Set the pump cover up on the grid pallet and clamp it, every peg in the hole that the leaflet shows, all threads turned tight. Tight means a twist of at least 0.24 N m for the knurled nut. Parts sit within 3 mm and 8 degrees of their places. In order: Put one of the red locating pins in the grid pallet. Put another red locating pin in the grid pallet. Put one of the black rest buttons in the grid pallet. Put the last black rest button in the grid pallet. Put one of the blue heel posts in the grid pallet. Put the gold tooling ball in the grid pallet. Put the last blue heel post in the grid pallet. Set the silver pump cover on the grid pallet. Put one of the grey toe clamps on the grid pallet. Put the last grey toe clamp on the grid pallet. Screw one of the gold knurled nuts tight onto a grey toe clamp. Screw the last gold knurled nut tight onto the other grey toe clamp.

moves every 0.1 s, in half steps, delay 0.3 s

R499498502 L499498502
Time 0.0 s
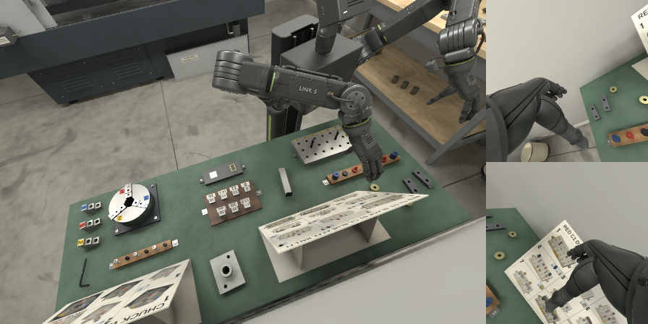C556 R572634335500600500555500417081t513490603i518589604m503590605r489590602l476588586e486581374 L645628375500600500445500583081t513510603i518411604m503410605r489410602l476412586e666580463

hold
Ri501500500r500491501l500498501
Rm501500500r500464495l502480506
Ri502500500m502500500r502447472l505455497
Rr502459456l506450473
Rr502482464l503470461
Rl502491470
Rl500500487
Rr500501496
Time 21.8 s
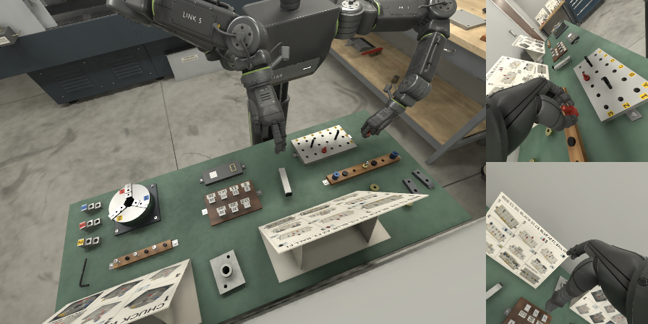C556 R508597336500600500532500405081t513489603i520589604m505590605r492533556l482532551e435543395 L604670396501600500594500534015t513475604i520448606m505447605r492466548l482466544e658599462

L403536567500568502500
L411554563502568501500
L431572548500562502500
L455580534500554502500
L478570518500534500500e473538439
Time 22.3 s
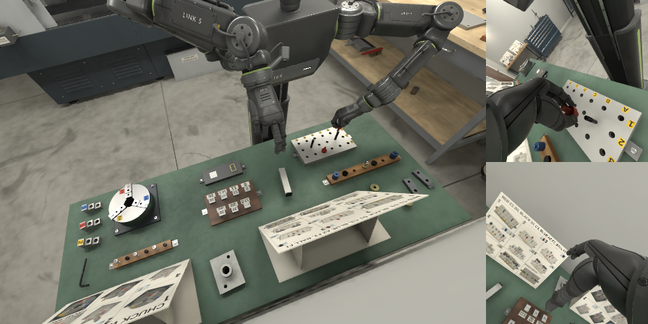C556 R508597335500600500532500405081t513489603i520589604m505590605r492533556l482532551e435543395 L582674410501600500599499484015t513475604i520448606m505447605r491465547l482465543e657603444

L490550511500518500500e481526464
L497528505e494508483
Le497506495
hold
hold
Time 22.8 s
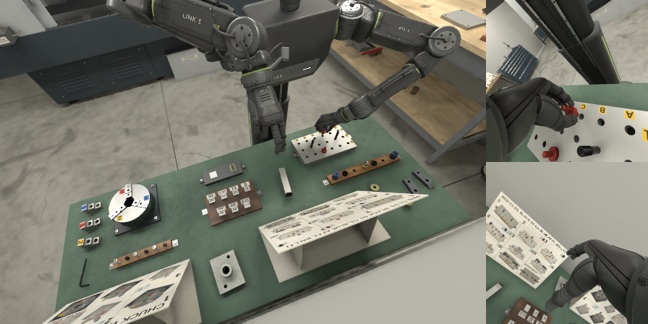C556 R508597335500600500532500405081t513489603i520589604m505590605r492533556l482532551e435543395 L575688415500600500590500456015t513475604i520448606m505447605r491465547l482465543e652610432

hold
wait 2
L502500501
L504500501
L504502501
L502504501t500489497i499508497r500499500
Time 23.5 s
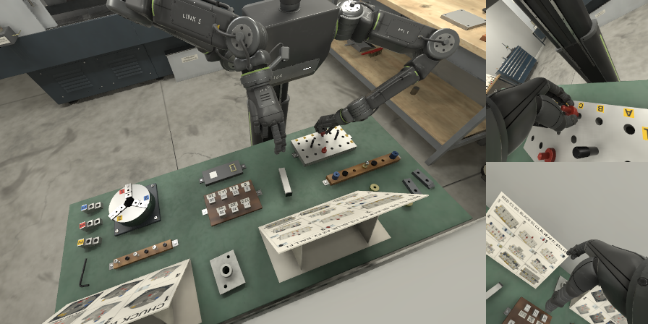C556 R508597335500600500532500405081t513489603i520589604m505590605r492533556l482532551e435543395 L575690415500600500589500455015t513475604i520448606m505447605r491465547l482465543e652610431

L500504502
L499504502
L499504502
L499506502
L500508502
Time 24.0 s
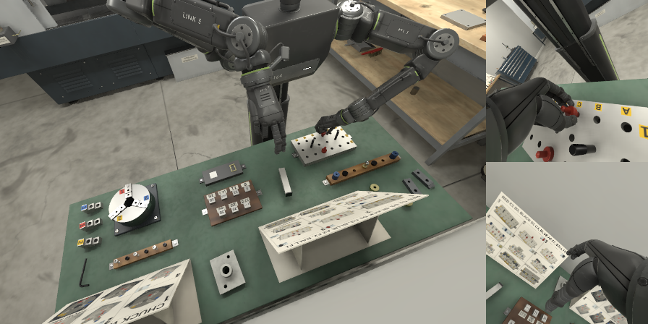C556 R508597335500600500532500405081t513489603i520589604m505590605r492533556l482532551e435543395 L575691415500600500589500455015t511475604i520449605m505447605r491464547l482465543e652611432

L500510502t502488497i499506498m500506497
L500510502
L499510502
L499510502
L499510502
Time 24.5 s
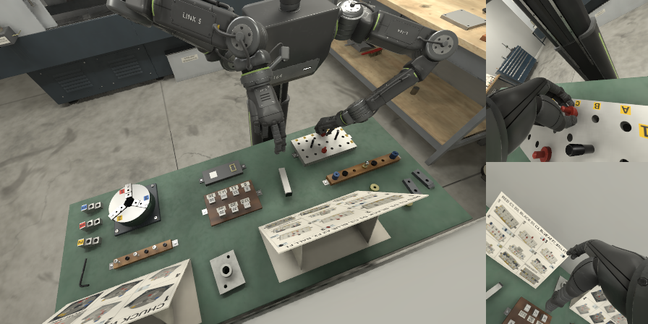C556 R508597335500600500532500405081t513489603i520589604m505590605r492533556l482532551e435543395 L575692415500600500589500455015t511475604i520449605m505447605r491464547l482465543e652611432

hold
hold
hold
hold
Lt503488497m500505498
hold
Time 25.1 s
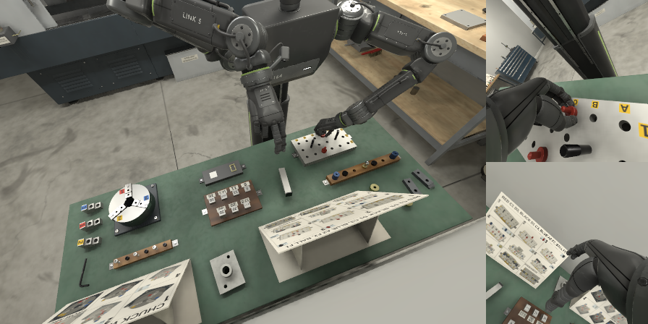C556 R508597335500600500532500405081t513489603i520589604m505590605r492533556l482532551e435543395 L575694415500600500589500455015t512476604i520449605m505447605r491464547l482465543e651613431

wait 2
L500498502t502491498i499505499m500504499
Lt501497500i500501500m500501500
L500496502t500501500i500499500m500499500
L499492502t500501500
L499474502t500502500i500498500m500498500
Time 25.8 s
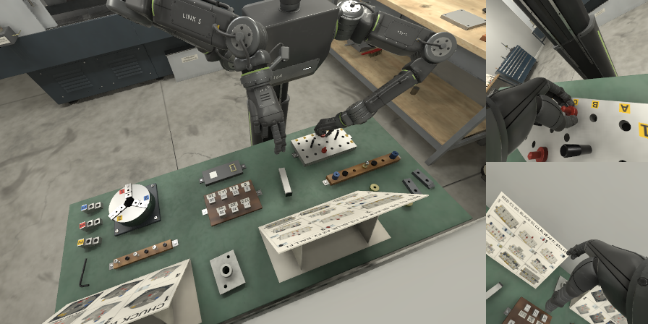C556 R508597335500600500532500405081t513489603i520589604m505590605r492533556l482532551e435543395 L575694415500600500589500455016t512476605i520448606m505447605r491464547l482465543e651613431

L500450500t500502500i500498500m500497500
L512426489t500506500i500492500m500494500r500500501l500500501
L525412477t500505500r500501504l500501503
L547420457t500503500r500501503l501503503
L566436441r500501505l500501503
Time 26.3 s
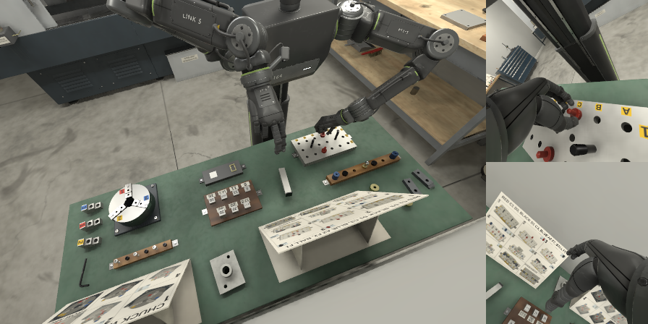C556 R508597335500600500532500405081t513489603i520589604m505590605r492533556l482532551e435543395 L576689415500600500589500455022t512479605i520446606m505443605r491464547l482465543e652611432

L579458427r500500503e508472515
L584474422t501500500r500499503l500500501e502478501
L587486417r500500502l501500501e497488488
L589494416l501500501e496492484
L589502418l500500501e492502475
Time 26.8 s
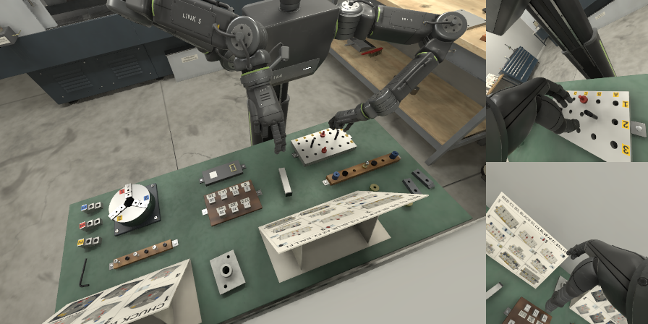C556 R508597335500600500532500405081t513489603i520589604m505590605r492533556l482532551e435543395 L588675404500600500589500455031t512483605i520439606m505439605r491465553l481466547e655602438

L587512419r500501501l500500501e487506464
L586526421l500500501e483512457
L580540425l500500501e477522450
L565564439e475534448
L547584456e472544451
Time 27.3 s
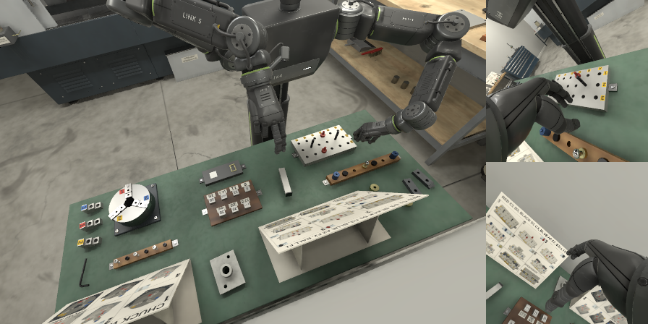C556 R508597335500600500532500405081t513489603i520589604m505590605r492533556l482532551e435543395 L607675386499600501589501455031t513483605i520439606m505439605r491466555l482467548e654601435

L527584477l501500501e474544463
L512568491e480534476
L504550499
L500536502
L499520502
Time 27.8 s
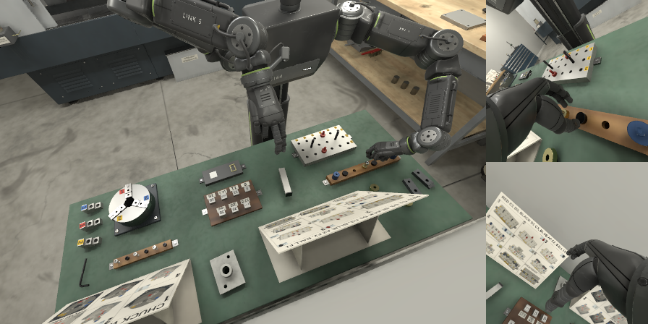C556 R508597335500600500532500405081t513489603i520589604m505590605r492533556l482532551e434544395 L619689375499600501589501455031t513483605i520439606m505439605r492466555l482467550e649608425

hold
hold
hold
hold
Lr500500501
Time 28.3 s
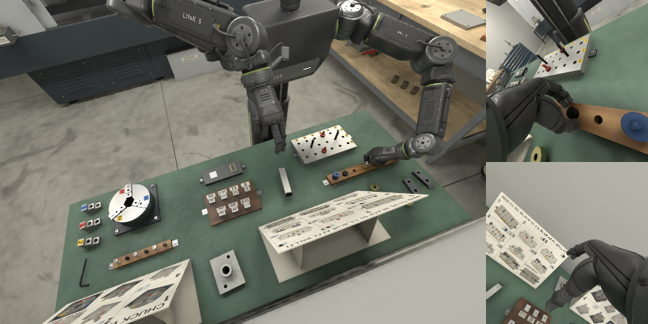C556 R508597335500600500532500405081t513489603i520589604m505590605r492533556l482532551e434543395 L619695375500600500589500455031t513483605i520439606m505439605r492466555l482467550e647612423

L502500500t500494500i499506500m500505500
L504502499
L506504499t500494500i500506500m500505500
Lt500494500i500506500m500505500
Li500506500m500505500
Lt500499500i500502500m500505500
Lt500494498i499504498m500502499r500500499
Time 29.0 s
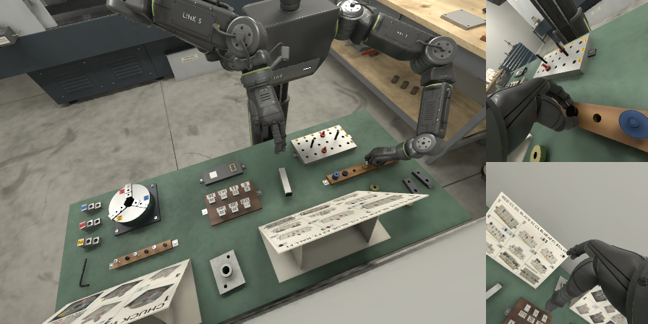C556 R508597335500600500532500405081t513489603i520589604m505590605r492533556l482532551e434543395 L619696374500600500589500455021t513478605i520445606m505444605r492466556l482467550e647612423

Lt500489497i499506498m500503498r500500498l500500499
Lt501484495i499508497m500505497r500500497l500500498
Lt501486496
L499496502r500500498l501500498
L499484502r500500498l501500498
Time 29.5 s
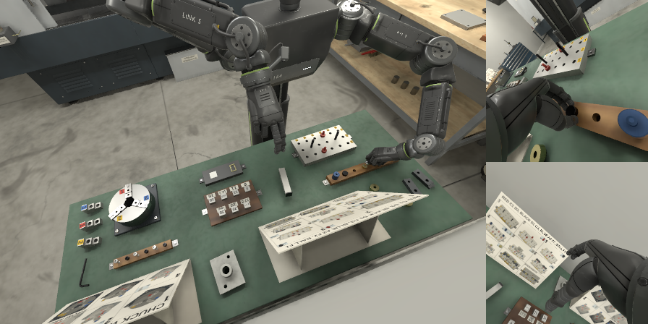C556 R508597335500600500532500405081t513489603i520589604m505590605r492533556l482532551e435543395 L620696374500600500589500455016t513476605i520447606m505447605r492466555l482467549e647612422

L500468500
L500454502t501491498i499505499m499504499r500500498l500500498
L479448514500504500500r500500498l500500498
L445450534500510500500r500500498e514468515
L412458553500518500500r500499498l500499498
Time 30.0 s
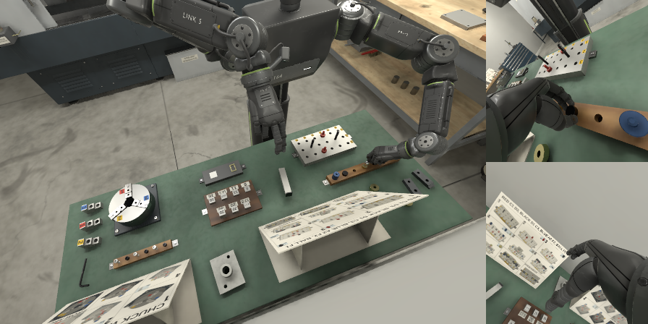C556 R508597335500600500532500405081t513489603i520589604m505590605r492533556l482532551e434543395 L620693374500600500589500455015t513475605i521448605m506447605r492466552l483467546e648611423

L392470564500520500500t502489497i498506498m500504498
L385482568500522502500t502488497i498507498m500505498
L381490570500522502500t502487496r500499499l500499499e492500483
L385500569500522502500e485506473
L391512566500522502500t501487496r500499499e478510462
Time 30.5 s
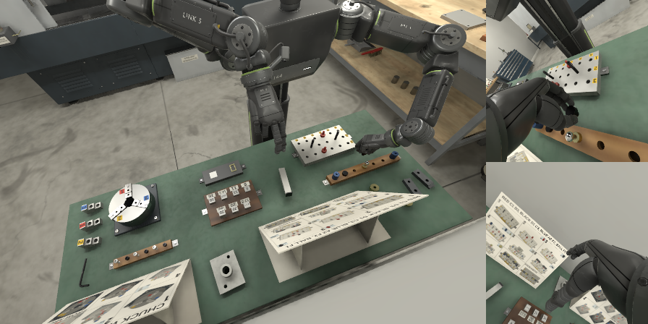C556 R508597336500600500532500405081t513489603i520589604m505590605r492533556l482532551e434543395 L605684382501600499585499447016t513475605i520448606m505447605r492466549l482466544e650605426

L412526553500518502500
L447536534
L477534516
L494522508
Lt501490497r499499499
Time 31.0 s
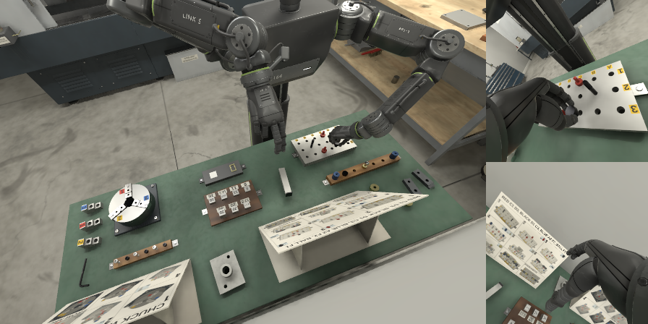C556 R508597335500600500532500405081t513489603i520589604m505590605r492533556l482532551e435543395 L583686395501600499575499434015t513475605i520447606m505447605r492465548l482465543e647607421

L500502502t501491498i499506498m500504498
hold
hold
hold
L504498501
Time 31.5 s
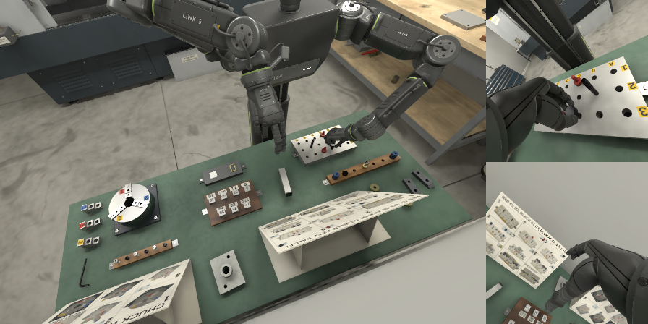C556 R508597335500600500532500405081t513489603i520589604m505590605r492533556l482532551e435543395 L581690396500600500575500434016t513476605i520448606m505447605r491464547l482465543e646610420

L506500501
L504504501
L502506501
L500506502
L500506502
L499506502
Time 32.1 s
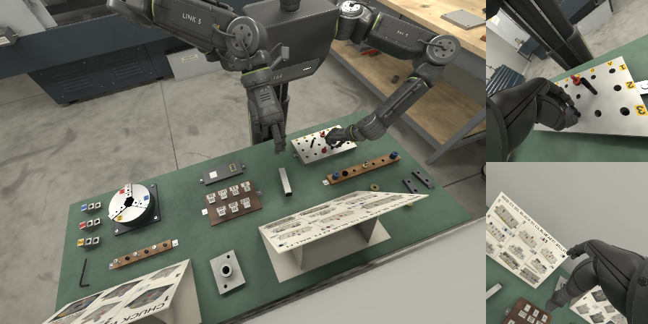C556 R508597335500600500532500405081t513489603i520589604m505590605r492533556l482532551e434543395 L582690396500600500575500434016t513476605i520448606m505447605r491464547l482465543e646610420

L499506502
L499508502
L500508502
L500510502
L500510502
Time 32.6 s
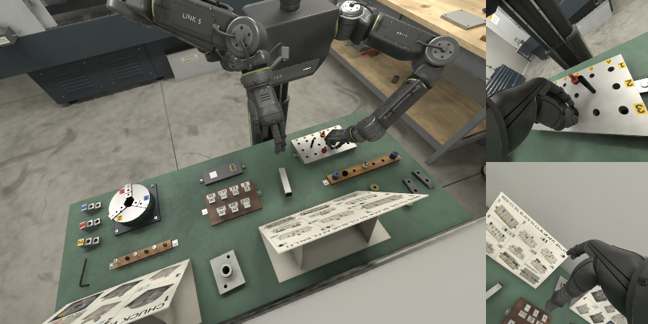C556 R508597335500600500532500405081t513489603i520589604m505590605r492533556l482532551e434543395 L582692396500600500575500434016t513476605i520448606m505447605r491464547l482465543e646611420

L499510502
L499508502
hold
L500498502
Lt500489497
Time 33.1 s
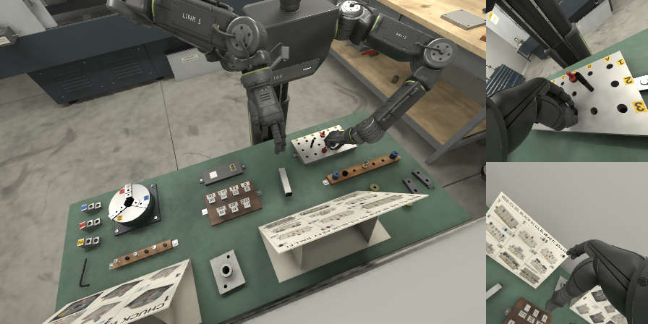C556 R508597335500600500532500405081t513489603i520589604m505590605r492533556l482532551e434543395 L582694396500600500575500434016t513476605i520448606m505447605r491464547l482465543e645612419

hold
hold
hold
hold
hold
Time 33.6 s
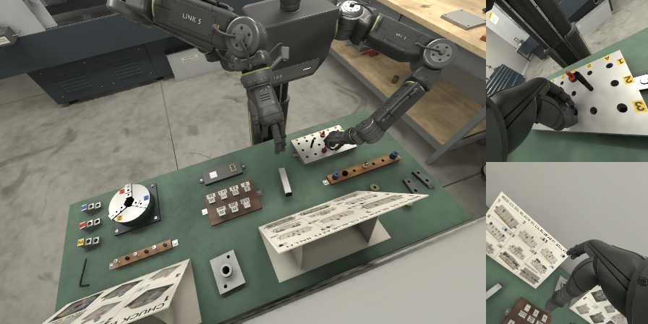C556 R508597335500600500532500405081t513489603i520589604m505590605r492533556l482532551e435544395 L582694396500600500575500434016t512476605i520448606m505447605r491464547l482465543e645612419

Lt501495499i500503499m500502499
Lt500501500i500499500m500499500
L500496502
L500494502t500502500i500498500m500498500
L499486502t500502500i500498500m500498500
L500478498t500503500i500497500m500497500
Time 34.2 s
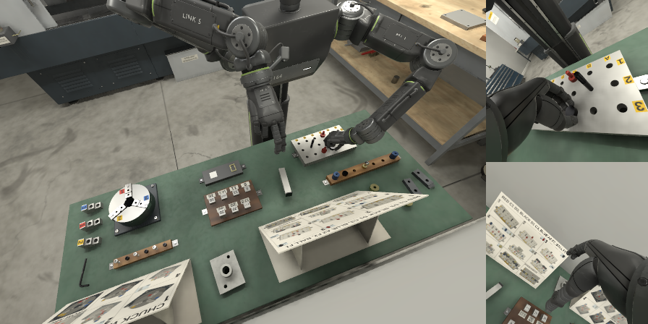C556 R508597335500600500532500405081t513489603i520589604m505590605r492533556l482532551e434543395 L582694396500600500575500434018t512477605i520447606m505446605r491464547l482465543e645612419

L503470479500494500500t500505500i500493500m500494500r500500501l500501501
L507466453502488500500t501504500r500502505l500502504
L513468427502482500500r500501504l500501503
L515474410500478500500i500499500r500501505l501501505e483492471
L515482402500478500500r500501504e477496466
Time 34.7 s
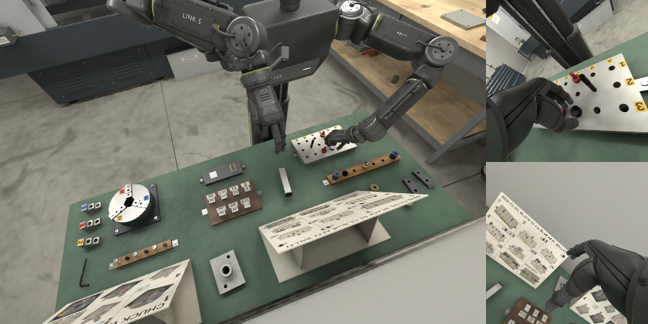C556 R508597335500600500532500405081t513489603i520589604m505590605r492533556l482532551e434543395 L582690394500600500576500435028t512481605i520441606m505441605r491464548l482465543e646611420

L516490397498476500500l501501503e472504464
L515504402498478500500e465514459
L513520412498478500500r500500501l500500501e464520462
L508534440
L505542470498492499500
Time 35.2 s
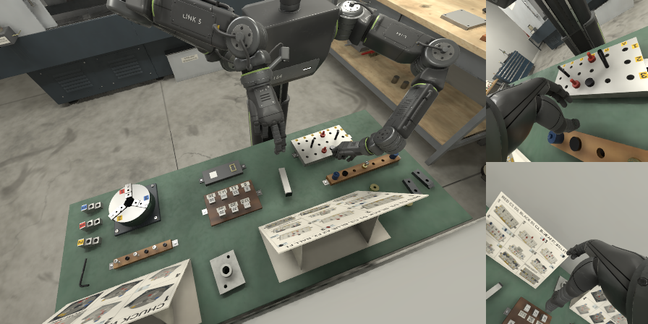C556 R508597335500600500532500405081t513489603i520589604m505590605r492533556l482532551e435543395 L586686374500600501585501448032t513483605i520439606m505439605r491466554l482467549e642610414

L502542493
L500534502
L501520504
hold
L500502502
